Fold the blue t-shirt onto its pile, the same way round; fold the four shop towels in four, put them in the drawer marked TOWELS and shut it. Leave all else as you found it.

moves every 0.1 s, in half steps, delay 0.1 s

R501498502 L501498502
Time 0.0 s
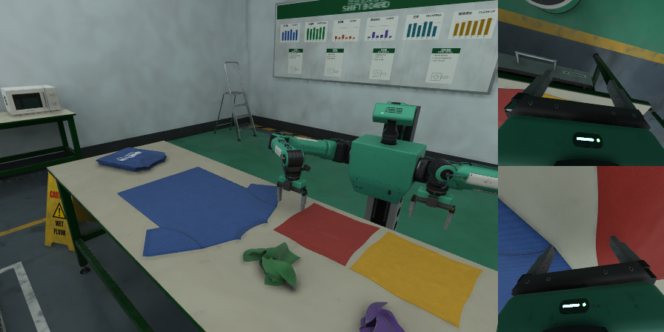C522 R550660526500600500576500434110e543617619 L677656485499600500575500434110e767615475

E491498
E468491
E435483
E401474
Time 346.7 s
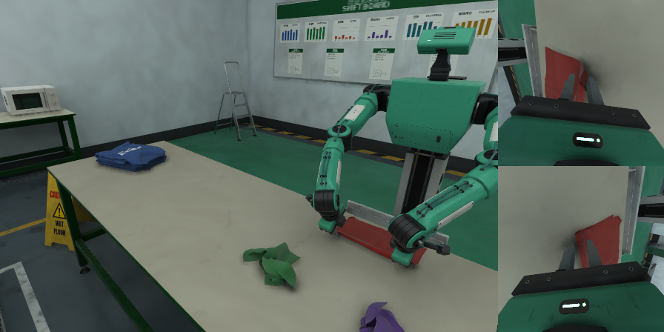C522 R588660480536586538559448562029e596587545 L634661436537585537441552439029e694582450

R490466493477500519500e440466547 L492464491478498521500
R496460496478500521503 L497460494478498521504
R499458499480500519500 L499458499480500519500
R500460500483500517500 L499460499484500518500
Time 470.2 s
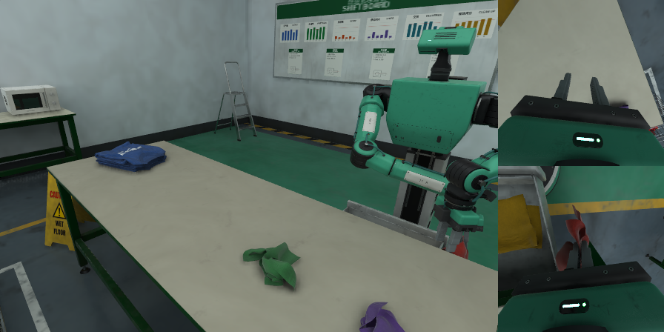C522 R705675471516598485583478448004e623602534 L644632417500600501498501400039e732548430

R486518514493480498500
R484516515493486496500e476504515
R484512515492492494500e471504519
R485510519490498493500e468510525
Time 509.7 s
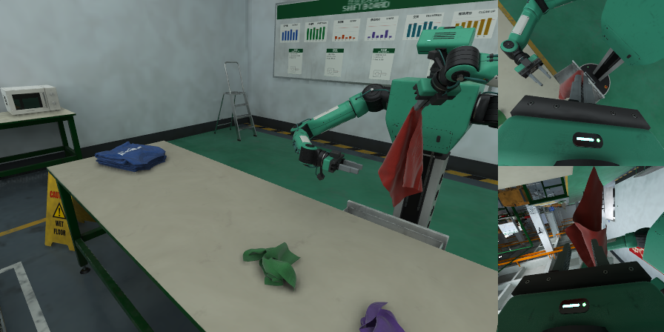C522 R611608504581507442558500581041e576606629 L645547490501567574600500499002e734529433

L501498501
hold
hold
hold
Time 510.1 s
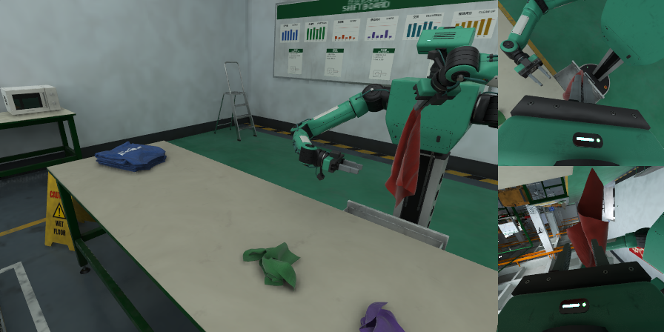C522 R611608504581507442558500581041e576606629 L645547490501567574600499499002e734529433

hold
hold
hold
hold
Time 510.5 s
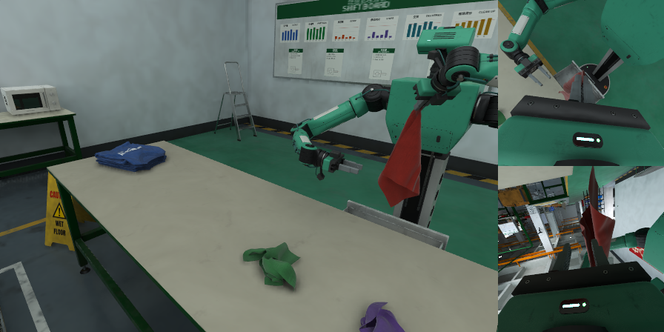C522 R611608504581507442558500581041e576606629 L645547490501567574600499499002e734529433

hold
hold
hold
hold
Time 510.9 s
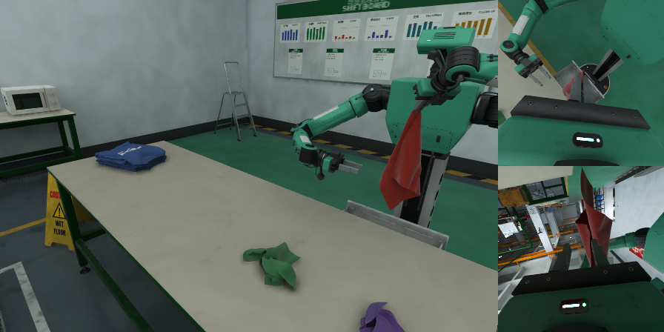C522 R611608504581507442558500581041e576606629 L645547490501567574600499499002e734529433

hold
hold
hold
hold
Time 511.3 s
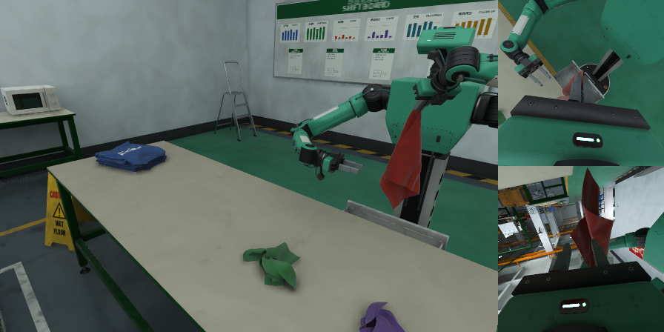C522 R611608504581507442558500581041e576606629 L645547490501567574600499499002e734529433

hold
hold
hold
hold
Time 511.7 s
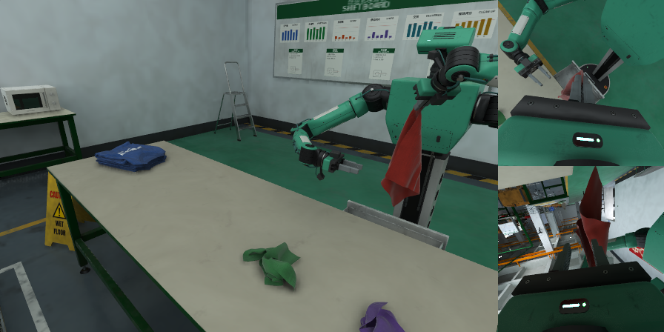C522 R611608504581507442558500581041e576606629 L645547490501567574600499499002e734529433

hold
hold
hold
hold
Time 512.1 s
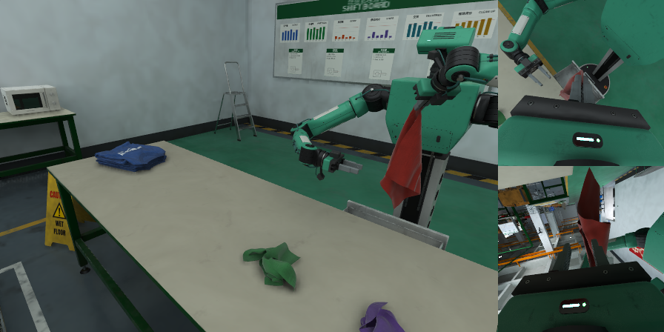C522 R611608504581507442558500581041e576606629 L645547490501567574600499499002e734529433

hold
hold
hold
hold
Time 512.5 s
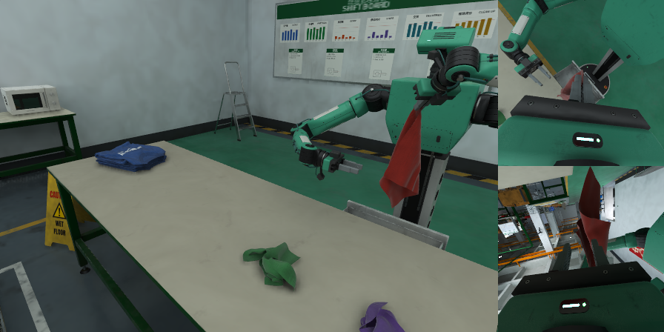C522 R611608504581507442558500581041e576606629 L645547490501567574600499499002e734529433

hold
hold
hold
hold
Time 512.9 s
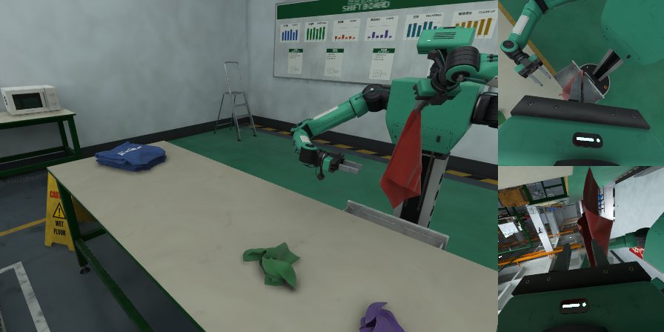C522 R611608504581507442558500581041e576606629 L645547490501567574600499499002e734529433

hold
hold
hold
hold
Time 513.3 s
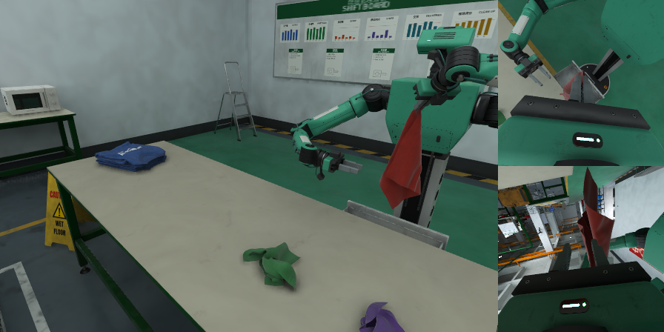C522 R611608504581507442558500581041e576606629 L645547490501567574600499499002e734529433

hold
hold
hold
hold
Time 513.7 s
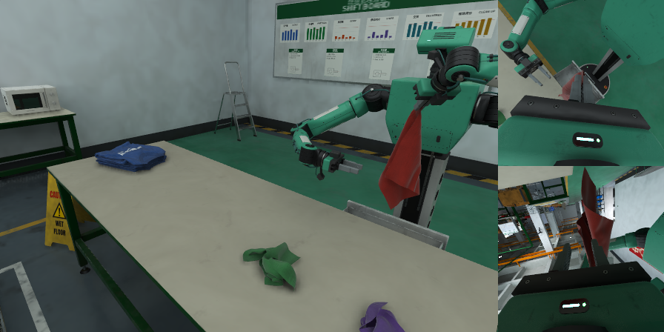C522 R611608504581507442558500581041e576606629 L645547490501567574600499499002e734529433

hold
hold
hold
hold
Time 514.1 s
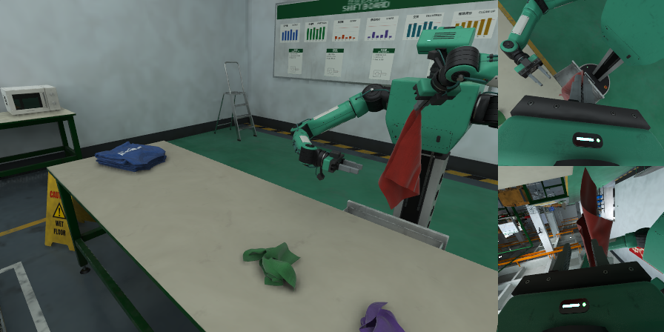C522 R611608504581507442558500581041e576606629 L645547490501567574600499499002e734529433

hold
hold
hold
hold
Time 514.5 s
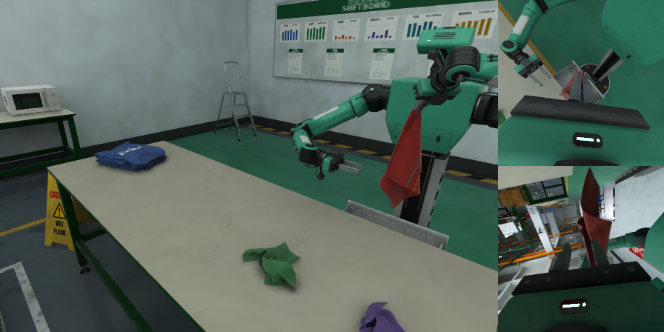C522 R611608504581507442558500581041e576606629 L645547490501567574600499499002e734529433

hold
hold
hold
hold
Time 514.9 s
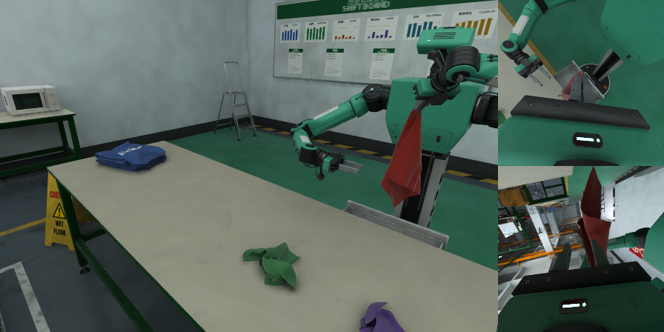C522 R611608504581507442558500581041e576606629 L645547490501567574600499499002e734529433

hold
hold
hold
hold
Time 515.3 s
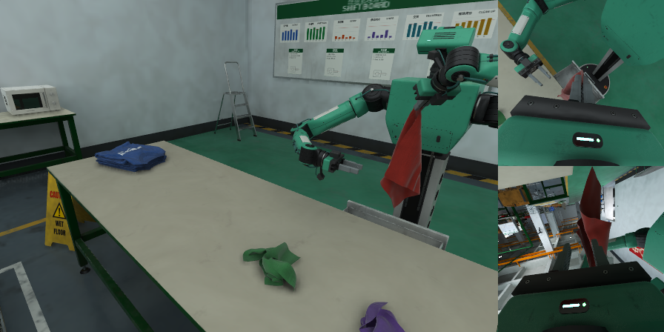C522 R611608504581507442558500581041e576606629 L645547490501567574600499499002e734529433

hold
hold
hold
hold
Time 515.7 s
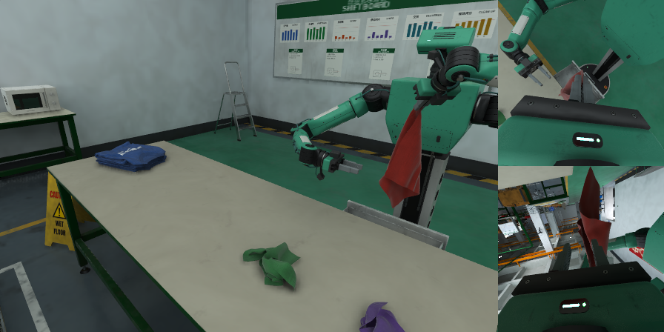C522 R611608504581507442558500581041e576606629 L645547490501567574600499499002e734529433

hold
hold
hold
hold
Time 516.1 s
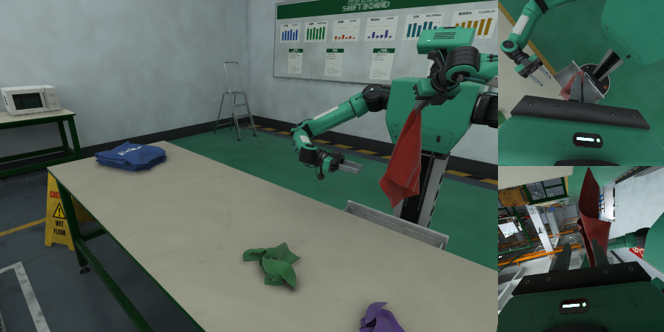C522 R611608504581507442558500581041e576606629 L645547490501567574600499499002e734529433

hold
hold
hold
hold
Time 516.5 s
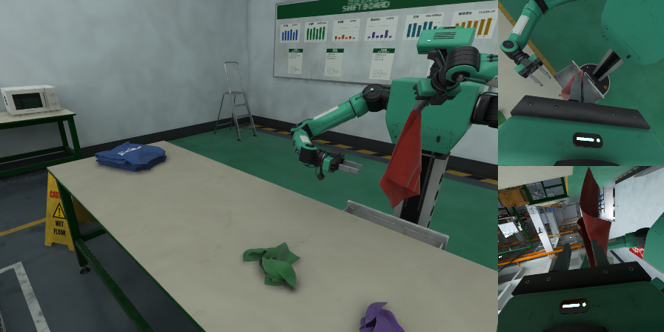C522 R611608504581507442558500581041e576606629 L645547490501567574600499499002e734529433

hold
L504498502500506500500
R503498503 L504498502500512500500e476516501
R501498504 L501498501500520500500e460526502
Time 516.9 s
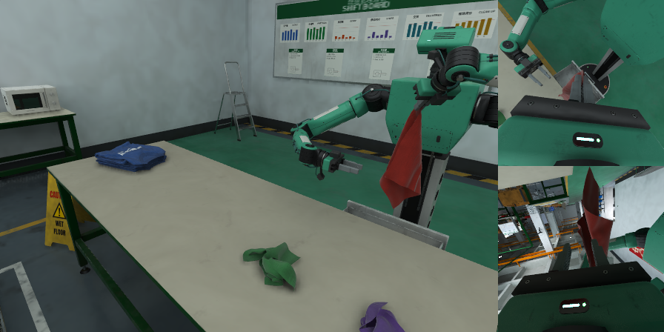C522 R611608504581507442558500581041e576606629 L646547490505567574600499494002e732530433

L503498500500526500500
R501498504 L504500502500528500500
R500498506 L506498503500528500500
L504498502501528501500
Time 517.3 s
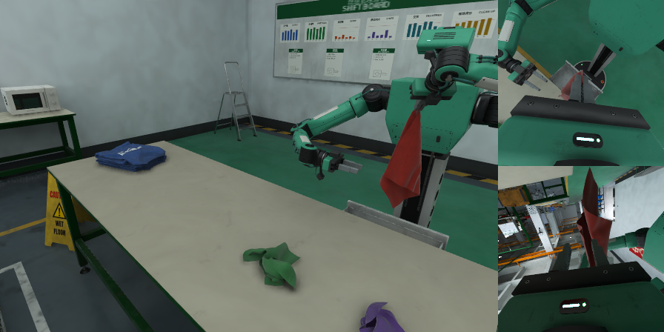C522 R610608505581507442558500581041e576606630 L646547490519567572597499475002e723533435

R501498504 L506498500501528501500
R501500504 L504500499500528500500
R501498504 L504498499499528501500
R500498503 L503498500500528500500
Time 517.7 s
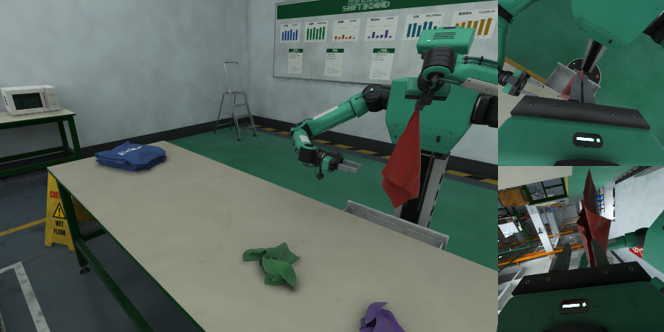C522 R610608505581507442558500581041e576606630 L646547490533567567590500456002e716534437

R501498504 L506498500500528500500
R501498504 L506500500500526500500e467486518
L504500499500522500500e481456521
R503496503 L503498500500518500500e487442524
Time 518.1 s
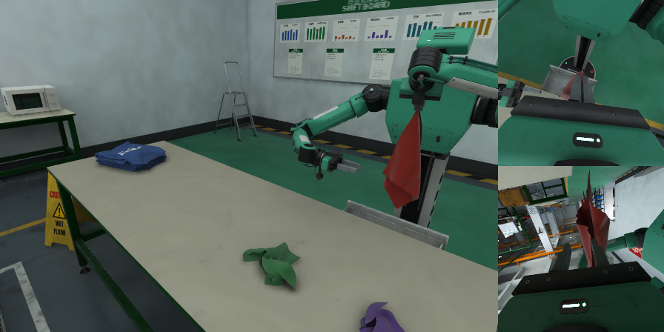C522 R610608506581507442558500581041e576606631 L646547490545566560580500440002e710530441

L504498499499514501500e492450521
R501498501
hold
hold
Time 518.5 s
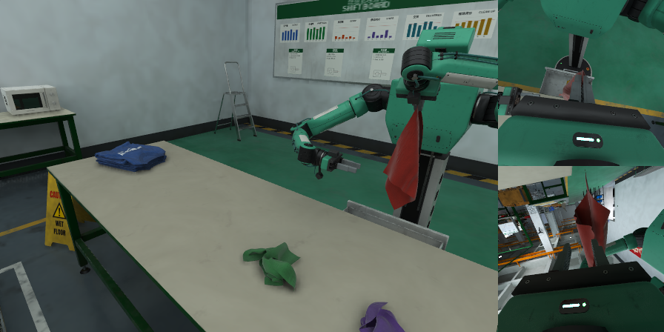C522 R610608506581507442558500581041e576606631 L646547490549567556576500435002e710523443

hold
L504498502
hold
hold
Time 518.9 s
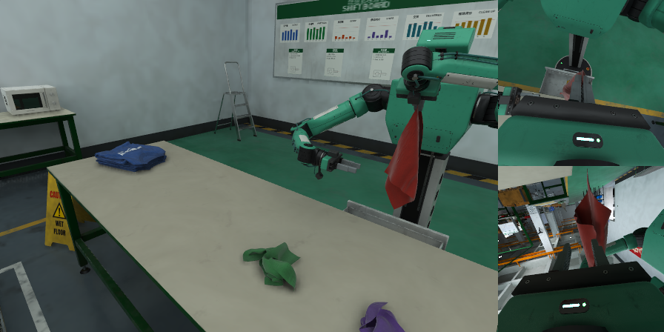C522 R610608506581507442558500581041e576606631 L646547490548567556576500435002e710523443

hold
hold
hold
hold
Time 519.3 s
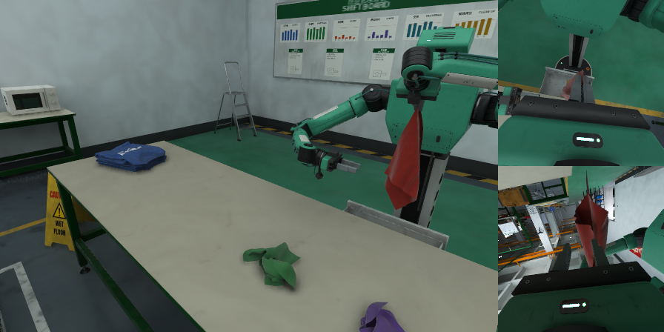C522 R610608506581507442558500581041e576606631 L646547489548567556576500435002e710523443

hold
hold
hold
hold
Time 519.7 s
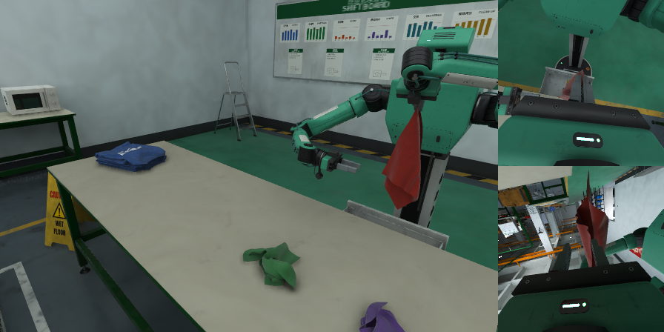C522 R610608506581507442558500581041e576606631 L646547490548567556576500435002e710523443

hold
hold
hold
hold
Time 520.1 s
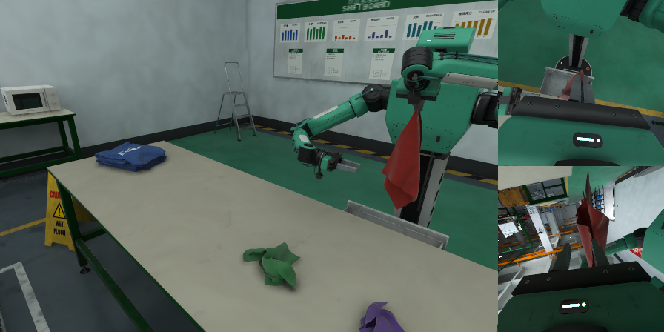C522 R610608506581507442558500581041e576606631 L646547490548567556576500435002e710523443

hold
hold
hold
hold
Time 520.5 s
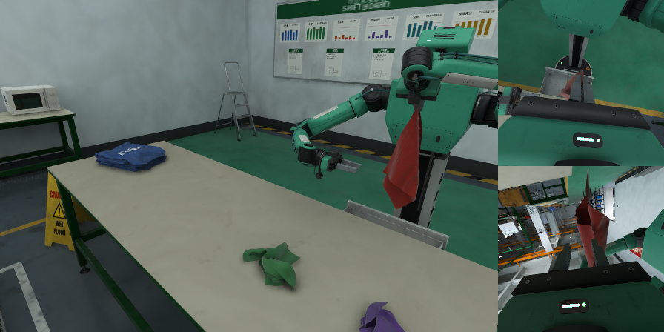C522 R610608506581507442558500581041e576606631 L646547490548567556576500435002e710523443

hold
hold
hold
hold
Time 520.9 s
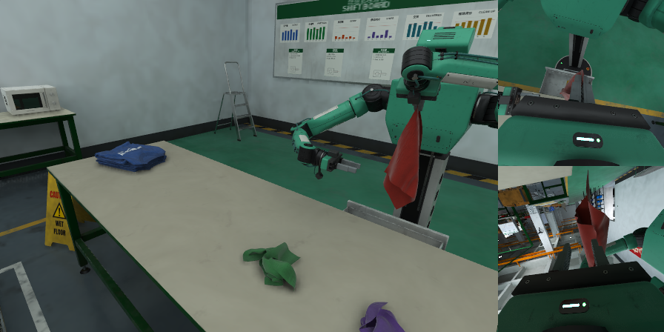C522 R610608506581507442558500581041e576606631 L646547490548567556576500435002e710523443

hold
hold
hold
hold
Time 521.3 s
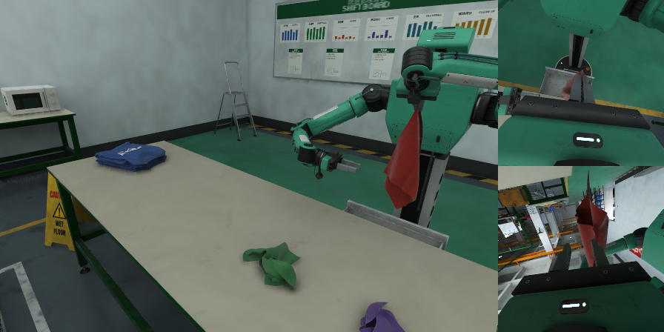C522 R610608506581507442558500581041e576606631 L646547490548567556576500435002e710523443

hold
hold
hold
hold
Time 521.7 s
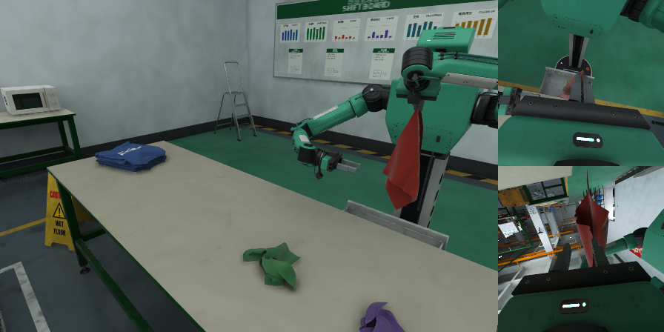C522 R610608506581507442558500581041e576606631 L646547490548567556576500435002e710523443

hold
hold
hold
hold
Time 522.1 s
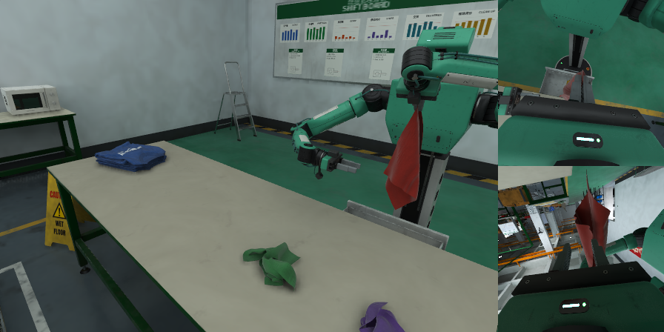C522 R610608506581507442558500581041e576606631 L646547490548567556576500435002e710523443

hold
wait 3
R514494503501504501500
R527488508504510504497
R541484511506514506500
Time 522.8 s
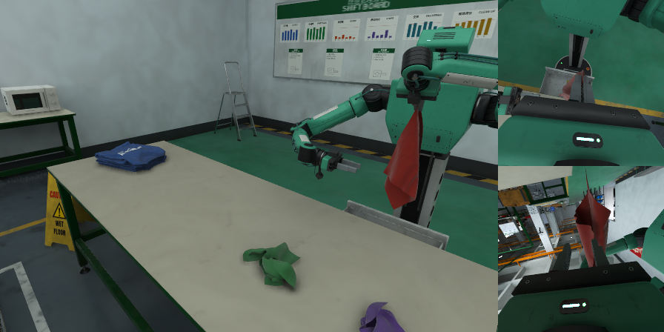C522 R611607506580508440560500580041e576605634 L646547489548567556576500435002e710523443

R551482510507516507497
R552486505508518509500e490468521
R548488498508520509500e486464514
R544492494508518509500e483466502
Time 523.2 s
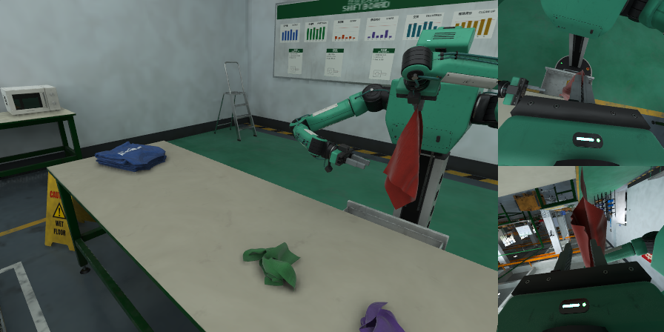C522 R622604508569516430571499570036e574598639 L646547490548567556576500435002e710523443

R541494488508518509497e482466490
R536496482507516507500e479464478
R534498478506514506500
R535502472
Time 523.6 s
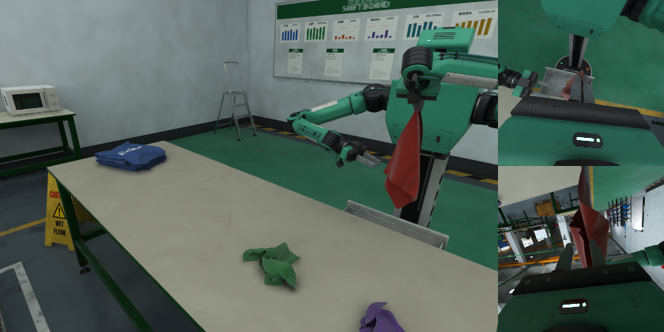C522 R629603505561523424578499562033e570590635 L646547490548567556576500435002e710523443

R533504468
R529510467
R526510469
R520508475
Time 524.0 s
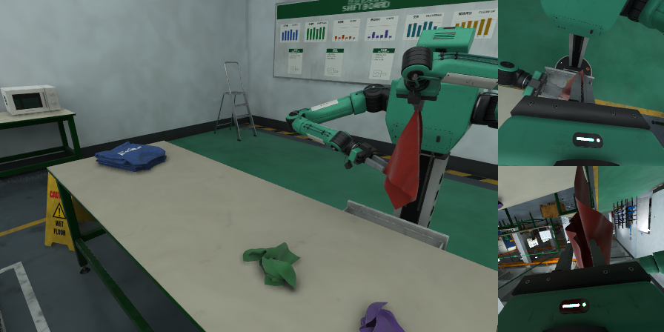C522 R635605498559524423579499561033e568590626 L646547489548567556576500435002e710523443

R515506481
R509504489
hold
hold
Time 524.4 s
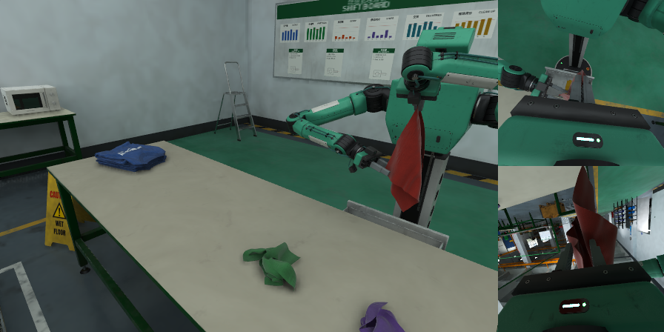C522 R637607494559524423580499561033e568591622 L646547489548567556576500435002e710523443

hold
hold
hold
hold
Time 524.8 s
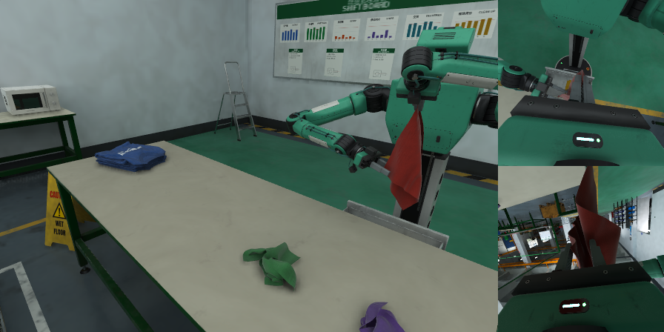C522 R637606494559524423580499561033e568591622 L646547489548567556576500435002e710523443

R503498500499500501497
hold
hold
hold
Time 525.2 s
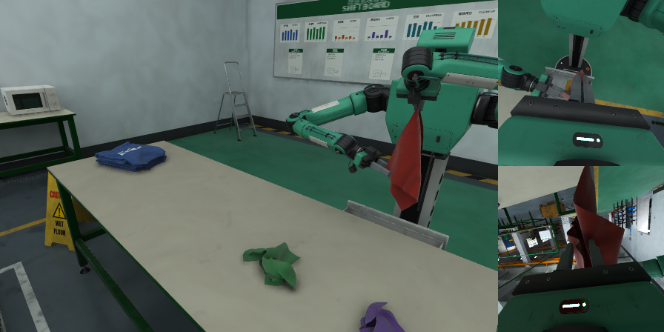C522 R637606494559524423580500561030e568591622 L646547489548567556576500435002e710523443

R504498502500500500490
hold
hold
hold
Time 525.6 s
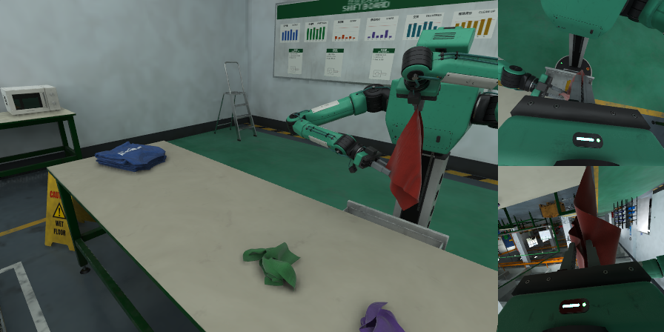C522 R637606494559524423580500561020e568591622 L646547489548567556576500435002e710523443

hold
hold
hold
hold
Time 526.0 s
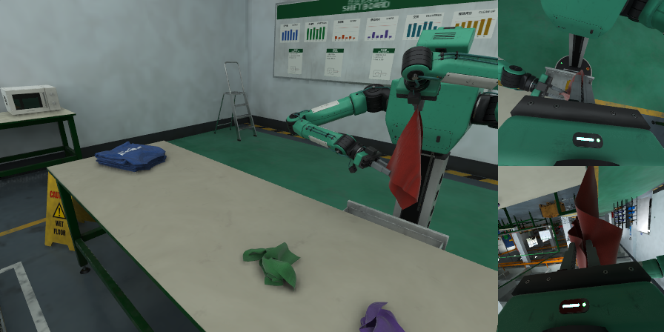C522 R637606494559524423580500561020e568591622 L646547489548567556576500435002e710523443

hold
hold
hold
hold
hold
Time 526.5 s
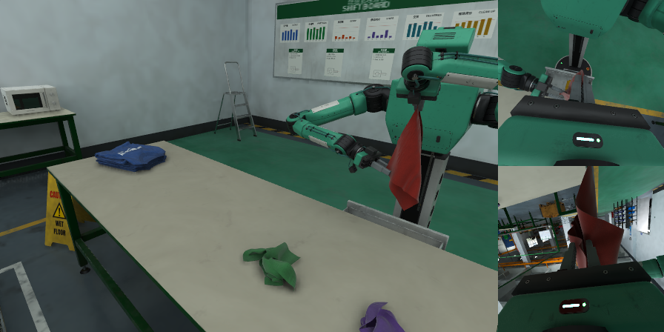C522 R637606494559524423580500561020e568591622 L646547489548567556576500435002e710523443

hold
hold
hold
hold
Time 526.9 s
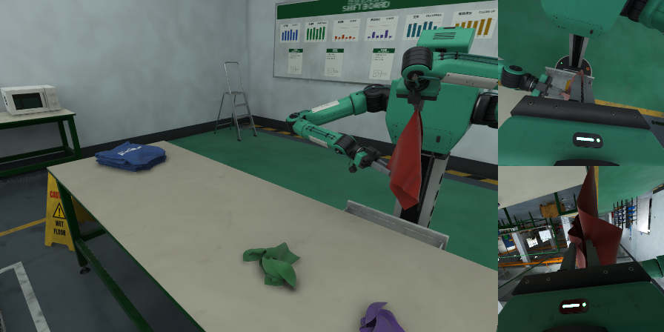C522 R637606494559524423580500561020e568591622 L646547489548567556576500435002e710523443

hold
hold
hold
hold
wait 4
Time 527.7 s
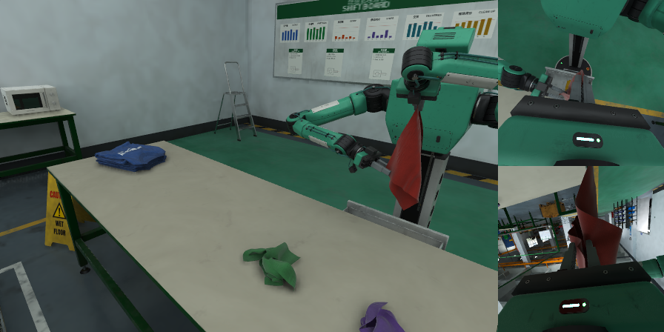C522 R637606494559524423580500561020e568591622 L646547489548567556576500435002e710523443

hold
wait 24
R503498500501502501490
hold
R503498500500500500500
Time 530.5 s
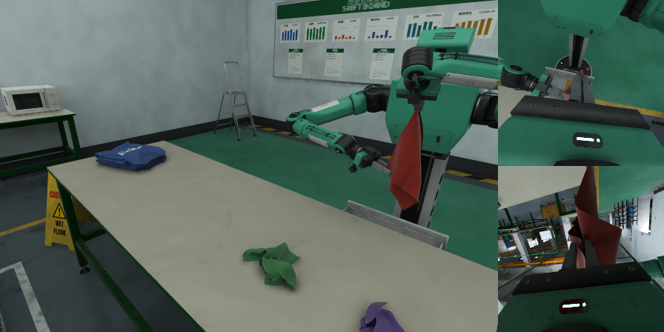C522 R637606494558524422580500560010e567590622 L646547489548567556576500435002e710523443

hold
R504498502500500500495
R504498502500500500495
hold
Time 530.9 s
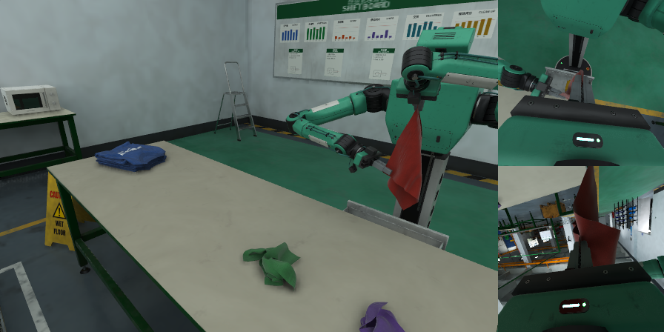C522 R637606495559524423580500560002e567590622 L646547489548567556576500435002e710523443

hold
hold
hold
hold
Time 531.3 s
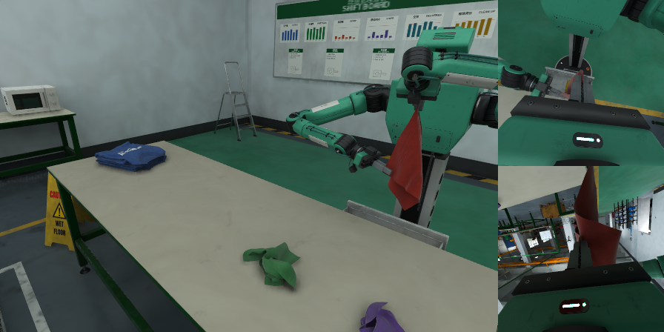C522 R637607495559524423580500560002e568590622 L646547489548567556576500435002e710523443

hold
hold
hold
hold
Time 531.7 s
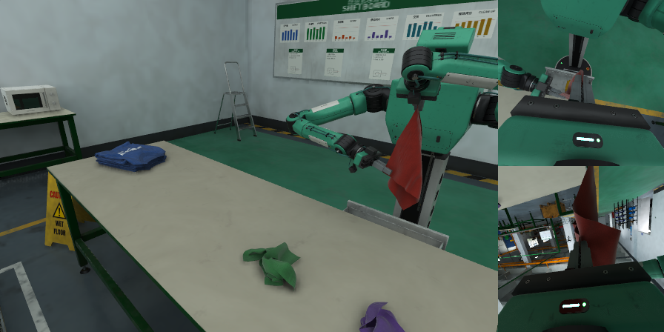C522 R637607495559524423580500560002e568590622 L646547489548567556576500435002e710523443

hold
hold
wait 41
R498496504503500503500 L507500499500506506500
R491494511506498506500 L510502496500512511500
